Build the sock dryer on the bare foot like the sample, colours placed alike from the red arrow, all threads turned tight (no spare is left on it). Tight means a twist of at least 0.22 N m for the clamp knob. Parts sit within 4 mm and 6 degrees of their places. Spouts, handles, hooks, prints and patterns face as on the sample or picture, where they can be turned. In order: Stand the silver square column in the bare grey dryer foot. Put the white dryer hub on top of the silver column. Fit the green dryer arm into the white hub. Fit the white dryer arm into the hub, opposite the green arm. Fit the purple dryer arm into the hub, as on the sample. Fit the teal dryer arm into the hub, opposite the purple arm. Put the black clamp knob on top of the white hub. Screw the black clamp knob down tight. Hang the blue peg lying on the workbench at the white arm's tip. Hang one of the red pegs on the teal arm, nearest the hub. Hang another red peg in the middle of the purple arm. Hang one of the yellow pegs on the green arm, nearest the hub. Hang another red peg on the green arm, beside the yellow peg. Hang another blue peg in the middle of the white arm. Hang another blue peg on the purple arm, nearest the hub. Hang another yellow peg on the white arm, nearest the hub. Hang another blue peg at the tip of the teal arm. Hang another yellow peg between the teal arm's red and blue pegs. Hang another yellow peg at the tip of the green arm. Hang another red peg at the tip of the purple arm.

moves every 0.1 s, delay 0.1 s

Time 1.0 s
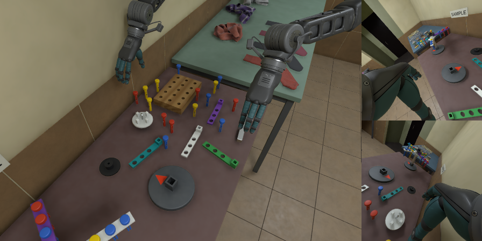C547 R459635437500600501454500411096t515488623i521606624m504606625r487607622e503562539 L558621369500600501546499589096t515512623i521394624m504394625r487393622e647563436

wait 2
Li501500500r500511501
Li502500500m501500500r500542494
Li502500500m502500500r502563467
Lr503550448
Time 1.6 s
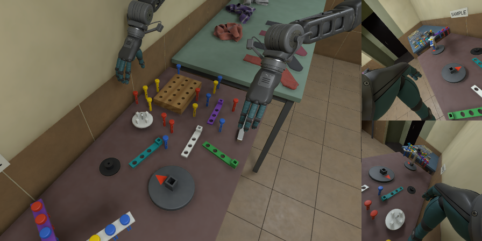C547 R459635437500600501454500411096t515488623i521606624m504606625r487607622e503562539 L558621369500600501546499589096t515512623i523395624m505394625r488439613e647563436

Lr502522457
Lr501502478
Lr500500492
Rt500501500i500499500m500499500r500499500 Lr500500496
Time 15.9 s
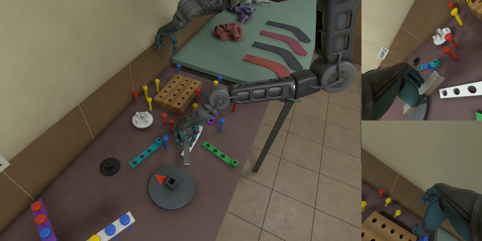C547 R489638490500600500411500546059t515509624i521584625m504584625r488585622e561601554 L513674382501595468600499502017t515469624i523437624m507437625r489457555e623603398

L498474490511493501500
L498476488515491501500
L497479486517489502500
L496482485518489502500
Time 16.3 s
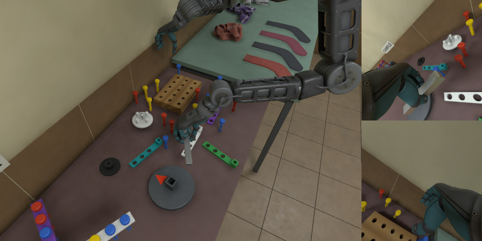C547 R489638490500600500411500546059t515509624i521584625m504584625r488585622e561601554 L512665378502599486599500514017t515469624i523437624m507437625r489457555e624601392

L496485485517489503500
L496485484517489504500
L497486484517489505500
L496487483517489505500
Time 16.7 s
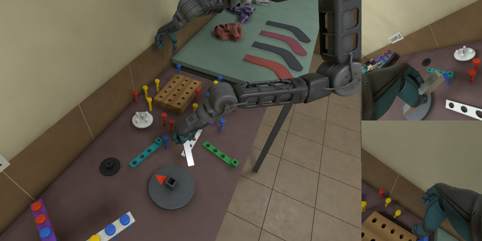C547 R489638490500600500411500546059t515509624i521584625m504584625r488585622e561601554 L510659373497599510596500529017t515469624i523437624m507437625r489457555e624599388

L496488483516490505500
L495489483516490506500t503485496i499507498
L496490482516489507500
L495491482516489508500
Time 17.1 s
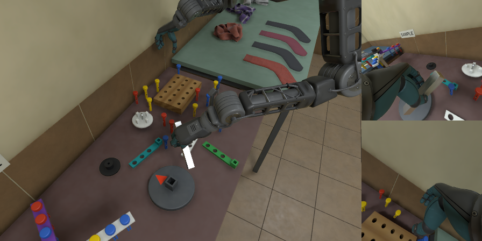C547 R489638490500600500411500546059t515509624i521584625m504584625r488585622e561601554 L508654367486594531590500543017t515469624i524437625m507437625r489457555e624598386

L496493482515489508500
L496493482515489508500
L497495482515489509500
L497497482514489510500
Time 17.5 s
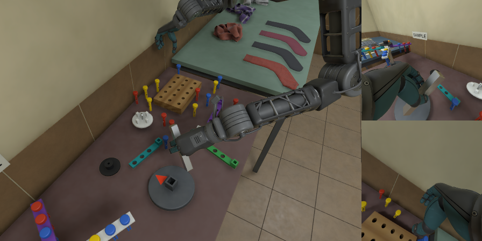C547 R489638490500600500411500546059t515509624i521584625m504584625r488585622e561601554 L506651360469583547583499556017t516469624i524437625m507437625r489457555e624598385

L497500483514489510500
L497501484514489511500
L497503485513489511500
L498505485512489512500
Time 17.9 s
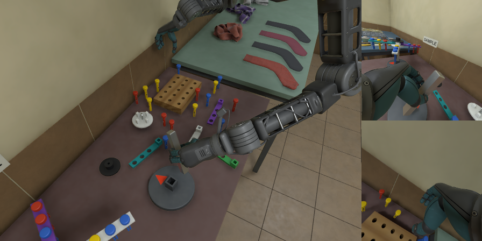C547 R489638490500600500411500546059t515509624i521584625m504584625r488585622e561601554 L504650354450567554573499568017t516469624i524437625m507437625r489457555e622600388

L498507487512489512500
L497509487512489513500
L497511488512490513500
L497514490511490513500
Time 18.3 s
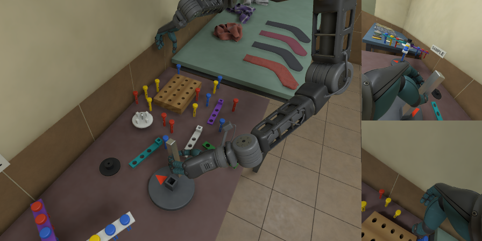C547 R489638490500600500411500546059t515509624i521584625m504584625r488585622e561601554 L503653348431547555562499578017t516469624i524437625m507437625r489457555e616604396

L497516492508492510500
L498517495505494507500
L499511496502497504500
L500505499
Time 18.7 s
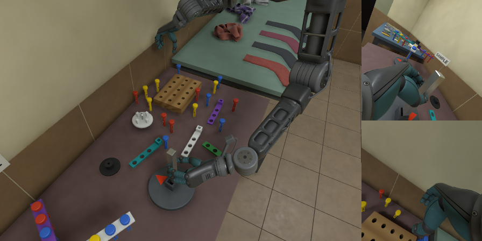C547 R489638490500600500411500546059t515509624i521584625m504584625r488585622e561601554 L502658345422534552555499583017t516469624i524437625m507437625r489457555e608607401

Lt501486496m499507498
hold
L500500500501500500500
hold
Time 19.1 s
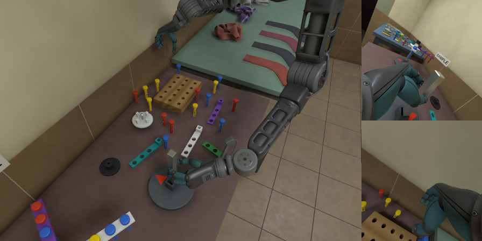C547 R489638490500600500411500546059t515509624i521584625m504584625r488585622e561601554 L502659346422534552555499583017t515469624i523437625m506437625r489457555e607607401

hold
L498502499498500500500
L496505498
L496507498498500500500e496499494
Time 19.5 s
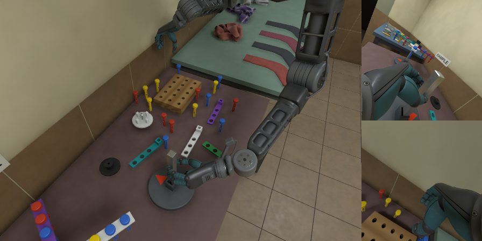C547 R489638490500600500411500546059t515509624i521584625m504584625r488585622e561601554 L501660345422535552555500583017t515469624i523437625m506437625r489457555e606608401

L498509499e497499493
L501516500e493500495
L500521501
L499520501
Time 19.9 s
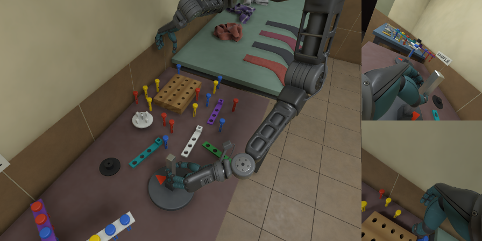C547 R489638490500600500411500546059t515509624i521584625m504584625r488585622e561601554 L501666345422535551555501583017t515469624i523437625m506437625r489457555e603607399

L500515500t501489497i500505499m500505498
L500508500t500496499i500502499m500502499
Lt500501500i500499500m500499500
Lt500503500i500497500m500497500
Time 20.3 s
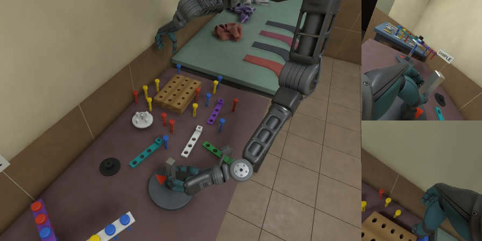C547 R489638490500600500411500546059t515509624i521584625m504584625r488585622e561601554 L501670345422535551555501584019t515470624i524436625m506436625r489457555e600608399

L500501500t500505500i500495500m500495500
Lt500508500i500492500m500493500r500502504
L500500500t500506500i500496500r500501505
Lt500503500r500500506
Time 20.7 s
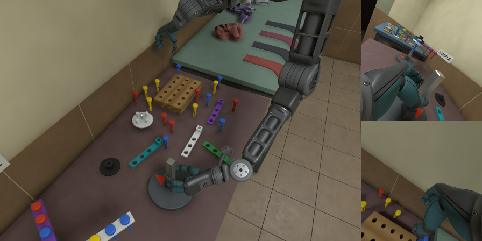C547 R489638490500600500411500546059t515509624i521584625m504584625r488585622e561601554 L501670345422535551555501583033t515477624i524429625m506429625r489459559e600608399

Lr501501506
Li500500501
Lr500501503
hold
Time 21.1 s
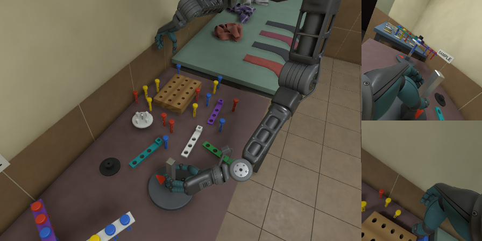C547 R489638490500600500411500546059t515509624i521584625m504584625r488585622e561601554 L501670345422535551555501583034t515478624i524429626m506428625r490460565e600608399

Lr500500501
hold
L504495497500501500500
L512487491499502499500
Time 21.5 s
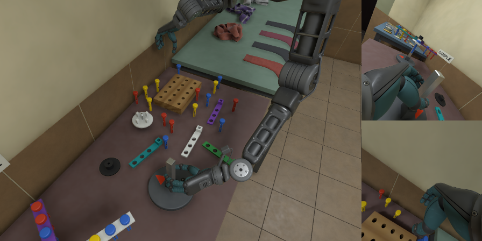C547 R489638490500600500411500546059t515509624i521584625m504584625r488585622e561601554 L501669345422535552555501583034t515478624i524429626m506428625r490460566e600608398

L518475485498505497500t500511500i500488500m500489500
L519464483495510494500t500523500i500476500m500477500
L512458486493514492500t500530499i500468498m500470500
L505460492492516491500t500523499i500478498m500476500
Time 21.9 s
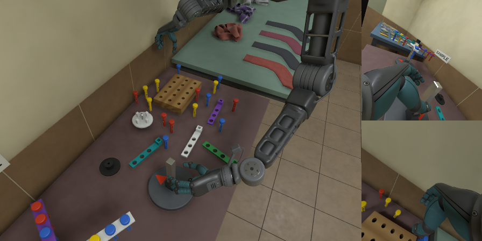C547 R489638490500600500411500546059t515509624i521584625m504584625r488585622e560601554 L508657339431544558565502576078t515499625i524405626m506406626r490460566e612604391

L499466500492516492500t500513498
L495471505491516492500i500497500
L492474509491516493500
L489478513490517493500e500484472
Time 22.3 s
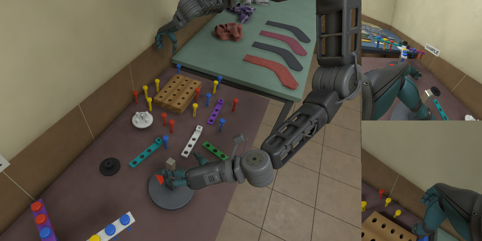C547 R489638490500600500411500546059t515509624i521584625m504584625r488585622e561601554 L507645341451558565580501559096t515512623i524395624m506393626r490460566e617597378

L486483519490517494500e496486476
L484487525489516495500
L482493531489516495500
L480498537489516495500
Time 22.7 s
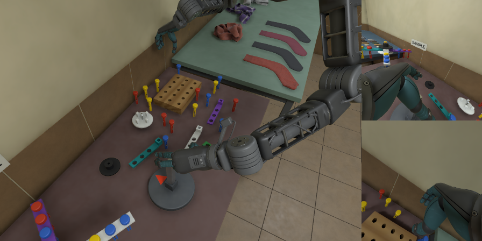C547 R489638490500600500411500546059t515509624i521584625m504584625r488585622e561601554 L502640351472571564592501539096t515512623i524396625m506393626r490460566e615592370

L477503542489517496500
L475507547489517497500
L474510551489516498500
L473512552488516499500
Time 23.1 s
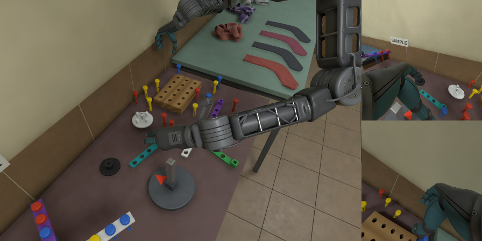C547 R489638490500600500411500546059t515509624i521584625m504584625r488585622e561601554 L492643368490582557599501517096t515512623i524396625m506393626r490460566e606594369

L474514552488516499500
L473515553488516500500
L474516552488516501500
L474516551488516501500
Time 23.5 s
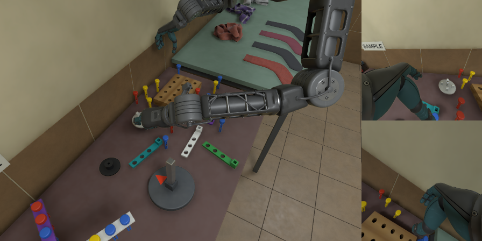C547 R489638490500600500411500546059t515509624i521584625m504584625r488585622e561601554 L482650389502590543600501494096t515512623i524396625m506393626r490460566e594597373

L475517548488516501500
L476517546488516502500
L478519543489516503500
L480522540489516504500
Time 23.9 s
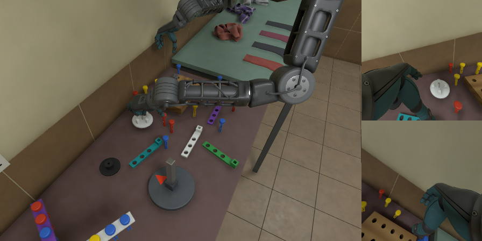C547 R489638490500600500411500546059t515509624i521584625m504584625r488585622e561601554 L472657407508596527596500472096t515512623i524396625m506393626r490460566e579599379

L482525537489516505500
L484529534489516505500
L487534530489516506500
L489541525489516506500
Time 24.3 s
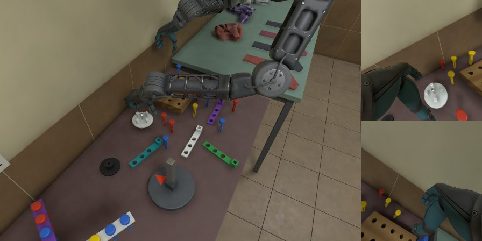C547 R489638490500600500411500546059t515509624i521584625m504584625r488585622e561601554 L465669420506599510587500451096t515512623i524396625m506393626r490460566e568599387

L493541519492514505500
L496534512495509504500
L498523505497505503500
L500512502
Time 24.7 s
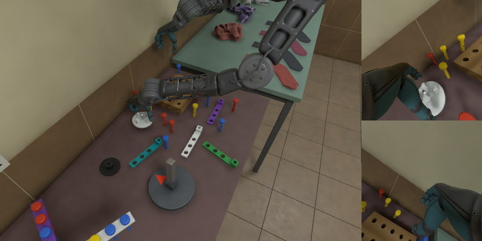C547 R489638490500600500411500546059t515509624i521584625m504584625r488585622e561601554 L463683425501600501579500439096t515512623i524396625m506393626r490460566e561599395

hold
hold
L500500500
hold
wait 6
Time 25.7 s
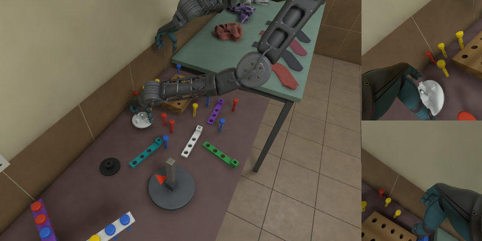C547 R489638490500600500411500546059t515509624i521584625m504584625r488585622e561601554 L463684425500600501579500439096t515512623i524396625m506393626r490460566e560599395

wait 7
L500501499
L500507499
L500514499500500499500
L500517500
L500516500
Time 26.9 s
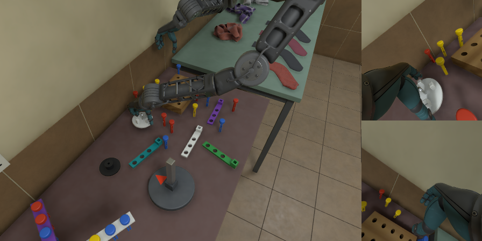C547 R489638490500600500411500546059t515509624i521584625m504584625r488585622e561601554 L463688425501600501579500439096t515512623i524396625m506393626r490460566e558598397

L501510500
hold
L500500500
Lt500490502i500505501m500506500
Li500505501m500511500
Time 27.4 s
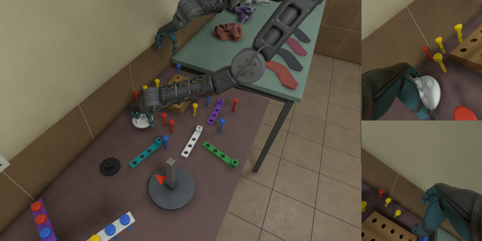C547 R489638490500600500411500546059t515509624i521584625m504584625r488585622e561601554 L463691425501600501579500439096t515512623i524396625m506394626r490460566e557598399

Lt500494501i500501500m500504500
Lt500494501m500497500
Lt501487502i500501500m500498500r500500497
Lt501483503i499503501m500503501
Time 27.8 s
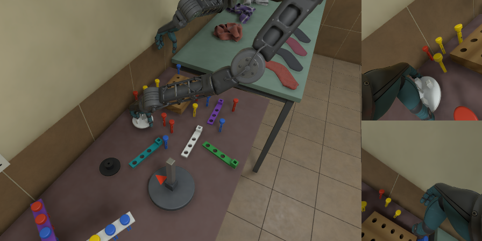C547 R489638490500600500411500546059t515509624i521584625m504584625r488585622e561601554 L463691425501600501579500439093t514507624i524400626m506398626r490460566e557598399

Lr500500497
Lt501484502i499508502m500505500r500500497
Lt501486501
Li500510502r500500497
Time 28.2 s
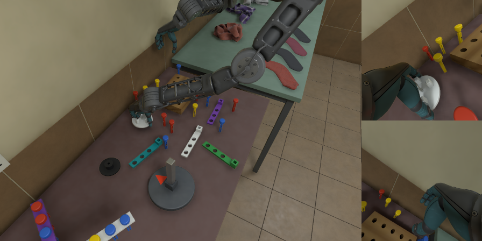C547 R489638490500600500411500546059t515509624i521584625m504584625r488585622e561601554 L463691425501600501579500439089t515503625i524398626m506399626r490459561e557598399

hold
Lr500499497
L501494497
L503483492
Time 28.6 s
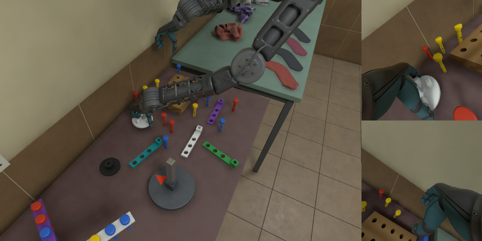C547 R489638490500600500411500546059t515509624i521584625m504584625r488585622e561601554 L463691425501600501579499439089t515504624i524400626m506400626r490459558e557598398

L507472482500499500500i499508502r500499498
L511464471
L515462461500499500500
L518463457500499500500
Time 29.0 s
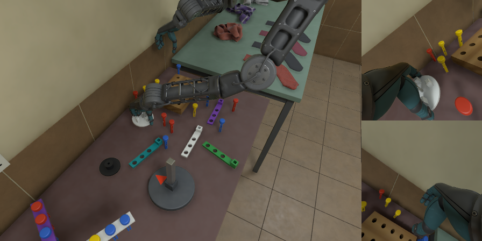C547 R489638490500600500411500546059t515509624i521584625m504584625r488585622e561601554 L467679416501600500580500439089t515504624i524399626m506400626r490458556e568599386

L519465455
L519467455500498500500
L520467454
L521468455500498500500
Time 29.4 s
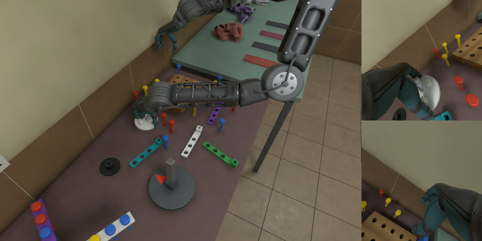C547 R489638490500600500411500546059t515509624i521584625m504584625r488585622e561601554 L474665399501600500581500441089t515504624i524399626m506400626r490458556e580595373

L520467455
L520468455
L521467455500499499500
L521468455500498499500
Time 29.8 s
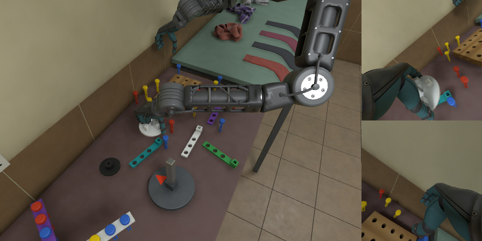C547 R489638490500600500411500546059t515509624i521584625m504584625r488585622e561601554 L483652381500600500582500442089t515504624i524399626m506400626r490458556e590589362

L522469455
L522472453501499500500
L522478451501499500500
L522486449500498500500
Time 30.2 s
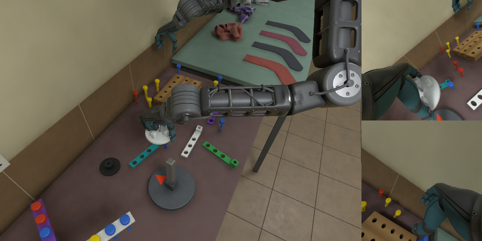C547 R489638490500600500411500546059t515509624i521584625m504584625r488585622e561601554 L492639362500600501583500444089t515504624i524399626m506400626r490458556e599581354

L519497455
L513508468
L507513483500499499500
L502509494
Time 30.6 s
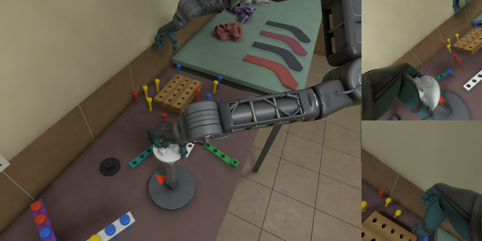C547 R489638490500600500411500546059t515509624i521584625m504584625r488585622e561601554 L499639347500600501584500445089t515504624i524399626m506400626r490458556e602578352

Lt500487502r500499500
hold
L500500500
hold
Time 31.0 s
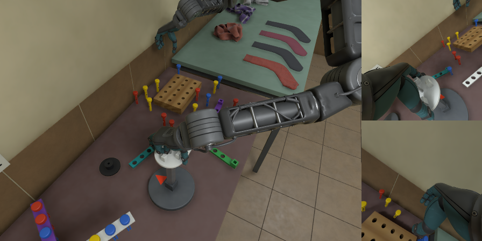C547 R489638490500600500411500546059t515509624i521584625m504584625r488585622e561601554 L499641346501600500584500446089t515504625i524399626m506400626r490457556e602578352

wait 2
L501503501499500501500
L501506501
L501509501499500501500
L499509501
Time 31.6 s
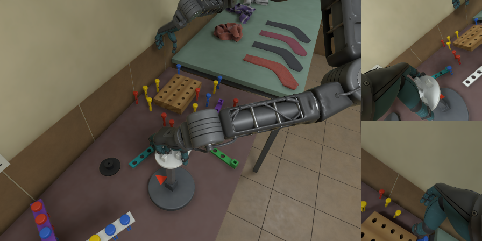C547 R489638490500600500411500546059t515509624i521584625m504584625r488585622e561601554 L500642346500600499584500446089t515504625i524399626m506400626r490457556e603579353

L499512501
L500516500
L500516500
L500513500t500490501i500506501m500504500
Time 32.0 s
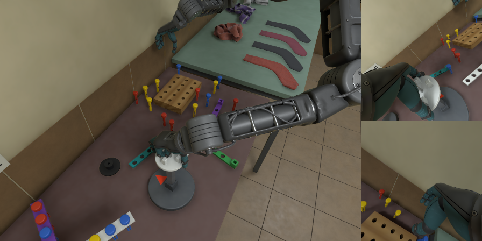C547 R489638490500600500411500546059t515509624i521584625m504584625r488585622e561601554 L500648346500600499584500446089t515504625i524399626m506400626r490457556e601581355

L500506500t500497500i500502500m500501500
Lt500501500i500499500m500499500
Lt500503500i500497499m500496500
Lt500504500m500495501
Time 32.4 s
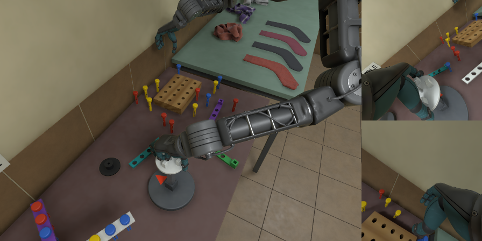C547 R489638490500600500411500546059t515509624i521584625m504584625r488585622e561601554 L499650346500600499584500446092t514506624i524398625m506399625r490457556e601581355

Lm500496500
hold
Li500496499
L500501500
